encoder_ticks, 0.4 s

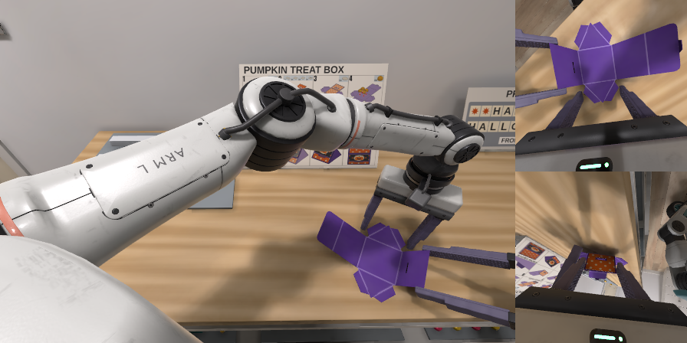R joints 42 53 -51 94 -68 59 99, 482 -130 51, 10 82 -57, -98 -2 -20, 75. L joints 92 -13 -116 39 112 -75 50, 555 -54 26, 0 0 -100, -2 100 0, 88. Torso joints 356. Base. Head 31 43. Camera 141 43 500, 63 38 -68, 52 -86 0
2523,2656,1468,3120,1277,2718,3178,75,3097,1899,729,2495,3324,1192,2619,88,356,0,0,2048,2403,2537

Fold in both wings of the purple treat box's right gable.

2523,2656,1468,3121,1277,2718,3178,70,3099,1901,730,2498,3324,1190,2620,80,356,0,0,2048,2402,2537
